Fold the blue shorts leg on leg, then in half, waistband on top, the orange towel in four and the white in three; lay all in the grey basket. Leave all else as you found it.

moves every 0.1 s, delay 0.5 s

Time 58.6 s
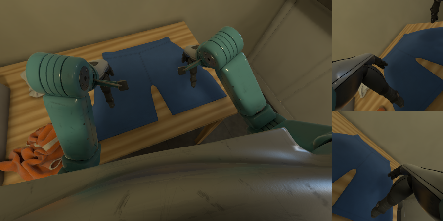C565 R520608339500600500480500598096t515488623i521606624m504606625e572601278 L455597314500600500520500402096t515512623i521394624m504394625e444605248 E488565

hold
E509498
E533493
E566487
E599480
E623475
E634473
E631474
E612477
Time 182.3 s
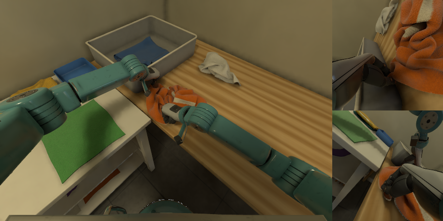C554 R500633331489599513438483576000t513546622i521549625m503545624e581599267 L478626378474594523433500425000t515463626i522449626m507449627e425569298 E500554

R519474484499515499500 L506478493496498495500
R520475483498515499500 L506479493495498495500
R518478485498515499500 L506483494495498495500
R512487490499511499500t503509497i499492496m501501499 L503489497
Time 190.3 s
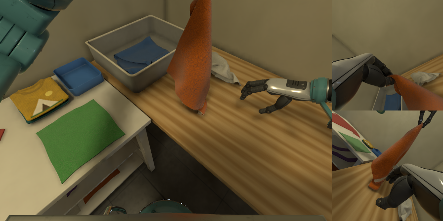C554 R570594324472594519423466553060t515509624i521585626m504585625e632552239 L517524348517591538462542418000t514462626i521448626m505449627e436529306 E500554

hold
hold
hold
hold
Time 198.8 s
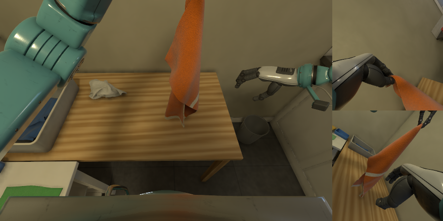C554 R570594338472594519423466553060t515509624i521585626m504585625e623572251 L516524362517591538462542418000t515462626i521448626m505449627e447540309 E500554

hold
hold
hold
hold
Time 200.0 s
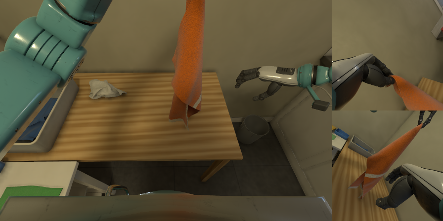C554 R570594338472594519423466553060t515509624i521585626m504585625e624572251 L517524362517591538462542418000t515462626i521448626m505449627e447540309 E500554

hold
hold
hold
hold
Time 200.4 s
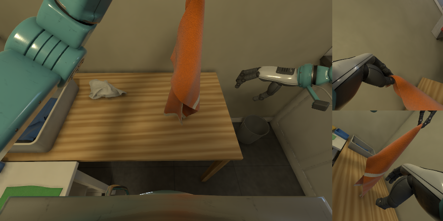C554 R570594338472594519423466553060t515509624i521585626m504585625e624572251 L517524362517591538462542418000t515462626i521448626m505449627e447540309 E500554

hold
hold
hold
hold
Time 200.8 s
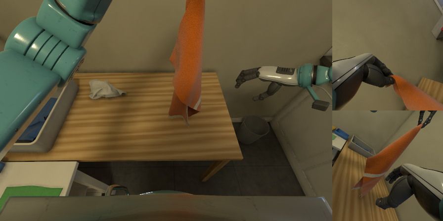C554 R570594338472594519423466553060t515509624i521585626m504585625e624572251 L517524362517591538462542418000t515462626i521448626m505449627e447540309 E500554

hold
hold
hold
hold
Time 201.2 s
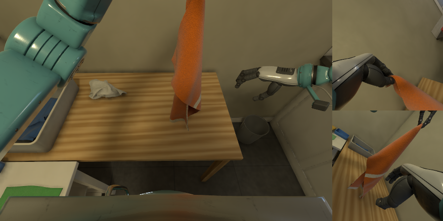C554 R570594338472594519423466553060t515509624i521585626m504585625e624572251 L517524362517591538462542418000t515462626i521448626m505449627e447540309 E500554

hold
hold
hold
hold
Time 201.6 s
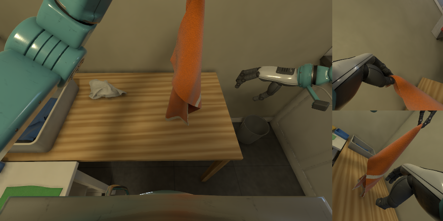C554 R570594338472594519423466553060t515509624i521585626m504585625e624572251 L517524362517591538462542418000t515462626i521448626m505449627e447540309 E500554

hold
hold
hold
hold
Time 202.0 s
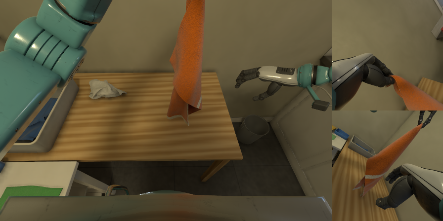C554 R570594338472594519423466553060t515509624i521585626m504585625e624572251 L517524362517591538462542418000t515462626i521448626m505449627e447540309 E500554

hold
hold
hold
hold
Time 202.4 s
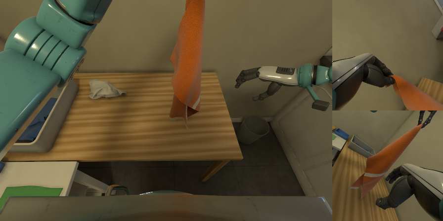C554 R570594338472594519423466553060t515509624i521585626m504585625e624572251 L517524362517591538462542418000t515462626i521448626m505449627e447540309 E500554

hold
hold
hold
hold
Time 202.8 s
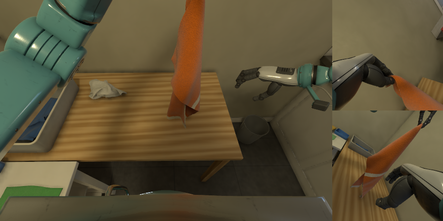C554 R570594338472594519423466553060t515509624i521585626m504585625e624572251 L517524362517591538462542418000t515462626i521448626m505449627e447540309 E500554

hold
hold
hold
hold
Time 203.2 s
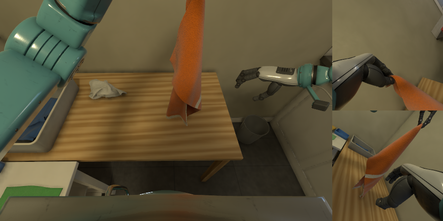C554 R570594338472594519423466553060t515509624i521585626m504585625e624572251 L517524362517591538462542418000t515462626i521448626m505449627e447540309 E500554

hold
hold
hold
hold
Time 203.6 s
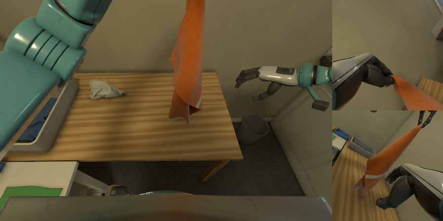C554 R570594338472594519423466553060t515509624i521585626m504585625e624572251 L517524362517591538462542418000t515462626i521448626m505449627e447540309 E500554

hold
hold
hold
hold
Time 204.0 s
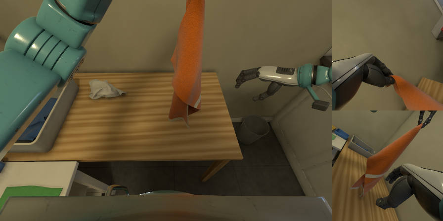C554 R570594338472594519423466553060t515509624i521585626m504585625e624572251 L517524362517591538462542418000t515462626i521448626m505449627e447540309 E500554

hold
hold
hold
hold
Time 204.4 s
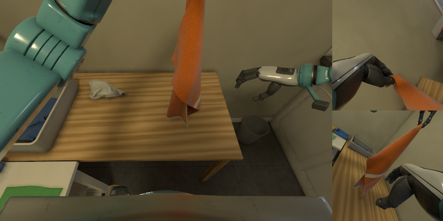C554 R570594338472594519423466553060t515509624i521585626m504585625e624572251 L517524362517591538462542418000t515462626i521448626m505449627e447540309 E500554

hold
hold
hold
hold
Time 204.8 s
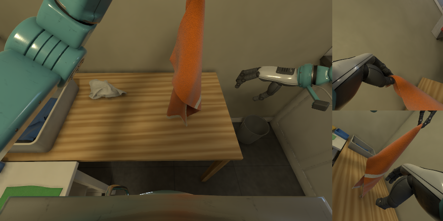C554 R570594338472594519423466553060t515509624i521585626m504585625e624572251 L517524362517591538462542418000t515462626i521448626m505449627e447540309 E500554

hold
hold
hold
hold
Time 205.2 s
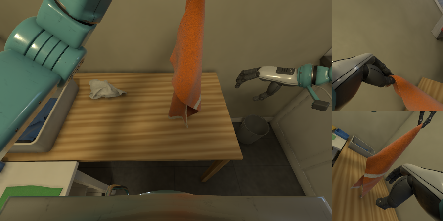C554 R570594338472594519423466553060t515509624i521585626m504585625e624572251 L517524362517591538462542418000t515462626i521448626m505449627e447540309 E500554

hold
hold
hold
hold
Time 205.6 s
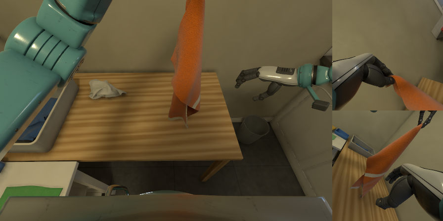C554 R570594338472594519423466553060t515509624i521585626m504585625e624572251 L517524362517591538462542418000t515462626i521448626m505449627e447540309 E500554

hold
hold
hold
hold
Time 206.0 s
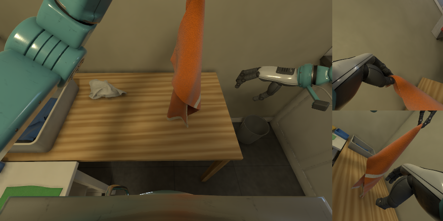C554 R570594338472594519423466553060t515509624i521585626m504585625e624572251 L517524362517591538462542418000t515462626i521448626m505449627e447540309 E500554

hold
hold
hold
hold
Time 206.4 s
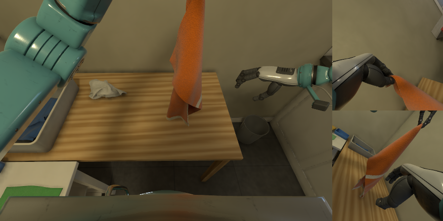C554 R570594338472594519423466553060t515509624i521585626m504585625e624572251 L517524362517591538462542418000t515462626i521448626m505449627e447540309 E500554

hold
hold
hold
hold
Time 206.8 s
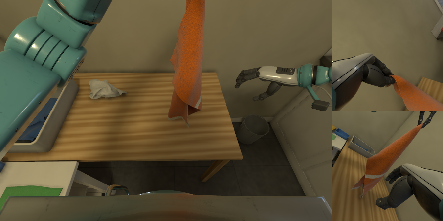C554 R570594338472594519423466553060t515509624i521585626m504585625e624572251 L517524362517591538462542418000t515462626i521448626m505449627e447540309 E500554

hold
hold
hold
hold
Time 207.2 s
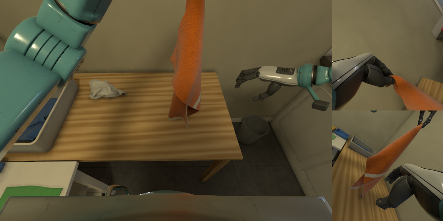C554 R570594338472594519423466553060t515509624i521585626m504585625e624572251 L517524362517591538462542418000t515462626i521448626m505449627e447540309 E500554

hold
hold
hold
hold
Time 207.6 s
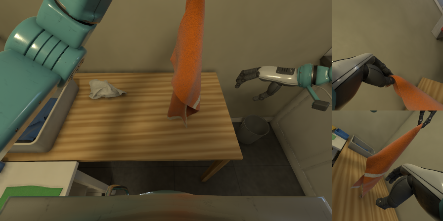C554 R570594338472594519423466553060t515509624i521585626m504585625e624572251 L517524362517591538462542418000t515462626i521448626m505449627e447540309 E500554

hold
hold
hold
hold
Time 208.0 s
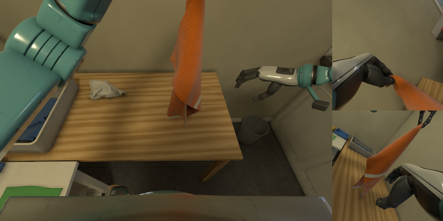C554 R570594338472594519423466553060t515509624i521585626m504585625e624572251 L517524362517591538462542418000t515462626i521448626m505449627e447540309 E500554

hold
hold
hold
hold
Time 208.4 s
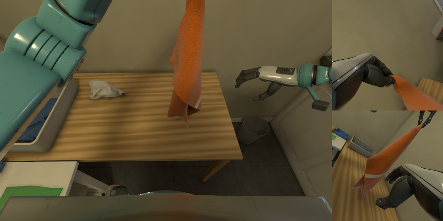C554 R570594338472594519423466553060t515509624i521585626m504585625e624572251 L517524362517591538462542418000t515462626i521448626m505449627e447540309 E500554

L498500498500506500500
R499500501501499501500 L495500497500513501500e483502501
R498500501 L493500496500515501500e477499501
R497500501500499501500 L493499496499515500500e480498501
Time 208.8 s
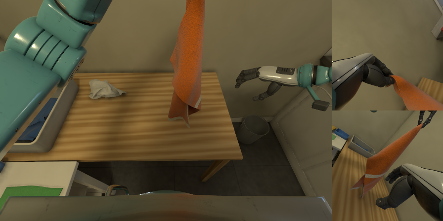C554 R570594338472594519423466553060t515509624i521585626m504585625e624572251 L517524362517591538462542418000t515462626i521448626m505449627e447540309 E500554

R498499501500499501500 L494499495499516501500e482499500
R498499502501498501500 L494500495499516501500e482496500
R498499502501498501500 L493499494500515500500e482499499
R496500502 L492500494500515500500
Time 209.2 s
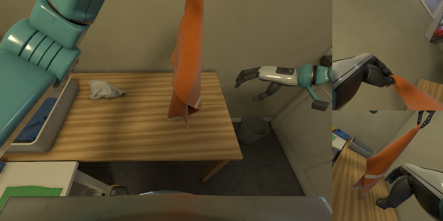C554 R570594338471594520422465552060t515509624i521585626m504585625e623572251 L515524361521591536452542423000t515462626i521448626m505449627e444540309 E500554

R496500502500499501500 L492499494499516501500
R497500502501499502500 L492500494499515501500
R498499502 L492500494499515501500
R497499502501499501500 L492500493500515501500
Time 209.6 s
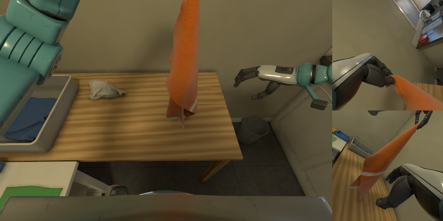C554 R569594339469593520422463550060t515509624i521585626m504585625e622573252 L513524359527591530436540435000t515462626i521448626m505449627e435539309 E500554

R496499503 L492499493500516501500
R496500503500498501500 L491500493499516501500
R497500503 L492500493499515501500
R497499503501499501500 L492500493499515501500
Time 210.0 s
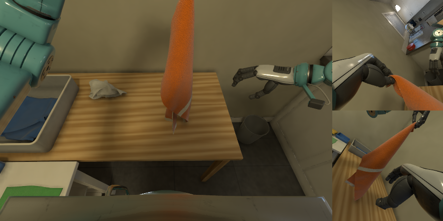C554 R567594339467592520422461549060t515509624i521585626m504585625e621574253 L510524356532592523423540450000t515462626i521448626m505449627e431540309 E500554

R496499502501499501500 L492499493499515501500
R496499502501499501500 L492499493500515501500
R496499502501499501500 L493500493500515501500
R496499503501499501500 L493500493499515501500
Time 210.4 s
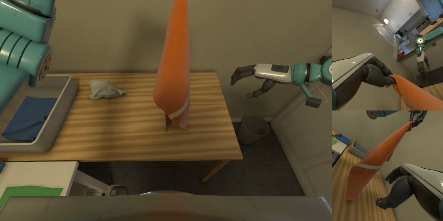C554 R566594341465592520421460547060t515509624i521585626m504585625e620575255 L506524352535592515413538469000t515462626i521448626m505449627e430541309 E500554

R496499503500498502500 L494500493499515501500e503489501
R496500503 L494500493500515501500e499487500
R496500503501499501500 L493500494500515501500e500485500
R496499502501499501500 L493499494499516501500e503483499
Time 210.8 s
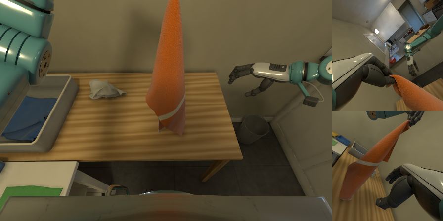C554 R564593342464591521421458545060t515509624i521585626m504585625e619576257 L503524349537593505407537492000t515462626i521448626m505449627e431539309 E500554

R497499502501499501500 L495500495499516501500e506482499
R497499503501499501500 L496500495499515501500e509482498
R496499503501499501500 L496500495499515501500e511481498
R496499502500499501500 L497501495500514501500e513482499
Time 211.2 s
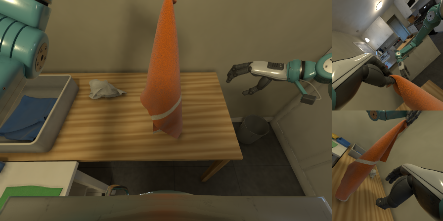C554 R562593343462590520421457544060t515509624i521585626m504585625e618577258 L500524346536593498407536510000t515462626i521448626m505449627e431535309 E500554

R497500502500499501500 L497503497500509501500e508490499
R498499502501499501500 L497504496500505501500
R497500501501498501500 L496509495500503501500e491505500
R497499502 L496513495500502500500e486508501
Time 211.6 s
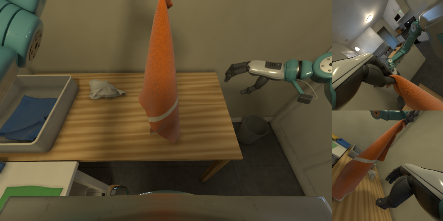C554 R561593344460589521421455542060t515509624i521585626m504585625e617578259 L498525343533594489411535530000t515462626i521448626m505449627e434529309 E500554

R497499502500499501500 L497516496500502500500e486507501
R498500502501499501500 L498517497500503500500
R499500501501499502500 L498517497
R499500501 L498516497500502500500
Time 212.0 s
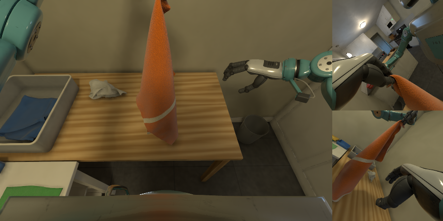C554 R559592345458588521421453540060t515509624i521585626m504585625e615579261 L496526341531594485415534541000t516462626i521448626m505449627e436524308 E500554

R498500501500499501500 L498514497500503500500
R498499501501498501500 L499510498
L500506499
hold
